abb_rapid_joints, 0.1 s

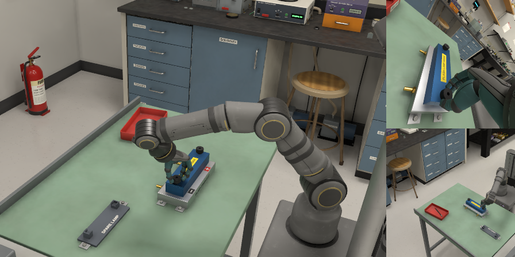R joints -29 33 -10 77 -18 100 142, 455 80 82, 0 0 -100, -52 -85 0, 23, tips 11 19 104, 18 56 105, 4 55 105. Torso joints 467. Base. Camera 43 1015 842, 32 -80 -50, -92 -40 5
MoveAbsJ [-28.7,32.8,-9.8,76.8,-17.7,99.9,141.9], vmax, fine, tool0;
g_MoveTo 23.4;
Set_thumb [11.1,19.4,104.0];
Set_index [18.4,55.9,104.5];
Set_middle [3.7,54.8,104.5];
Set_torso [467.4];
Set_base [0.0,0.0,0.0];

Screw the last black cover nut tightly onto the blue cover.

MoveAbsJ [-30.9,25.6,-7.7,87.7,-27.2,89.1,129.0], vmax, fine, tool0;
g_MoveTo 28.8;
Set_thumb [12.2,17.0,104.0];
Set_index [18.3,57.9,104.5];
Set_middle [3.8,58.6,104.5];
Set_base [0.0,-0.1,0.0];
